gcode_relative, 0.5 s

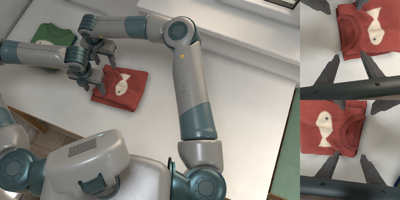R 577 130 70, -1 -7 -100, 20 98 -7, 62. L 450 158 70, -1 -7 -100, -20 -98 7, 62. Base. Camera 12 -102 1163, 35 2 -94, 8 -100 0

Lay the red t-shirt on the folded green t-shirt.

T1 G91 G1 X-0.5 Y-5.7 Z0.0 A0.0 B0.0 C-0.2 S62.1
T2 G91 G1 X-0.7 Y-5.2 Z0.1 A0.0 B0.0 C-0.3 S62.1
M100 (base) 0.9 0.9 0.3
